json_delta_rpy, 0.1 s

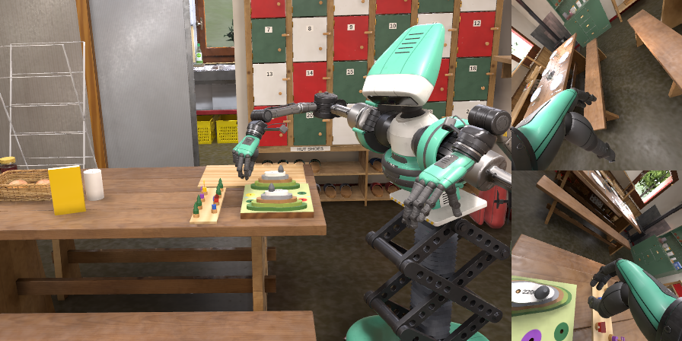R 553 -297 152, 11 -6 -99, 68 74 3, 18, tips 14 30 124, 24 62 125, 6 63 125, -10 41 59, -22 40 53. L 374 544 286, -1 0 -100, -100 0 1, 96, tips 15 12 123, 21 -106 124, 4 -106 125, -13 -107 122, -28 -104 102. Base. Camera 986 1407 693, -25 -92 -29, -96 27 -3

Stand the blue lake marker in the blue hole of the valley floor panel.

{"right": {"position": {"x": 26.1, "y": -8.7, "z": -4.5}, "rotation": {"roll": 1.2, "pitch": 1.1, "yaw": 0.7}, "grip": 0.24, "ring": {"ring_x": 0.0, "ring_y": -0.1, "ring_z": 2.2}, "little": {"little_x": -0.3, "little_y": -0.7, "little_z": 2.4}}}
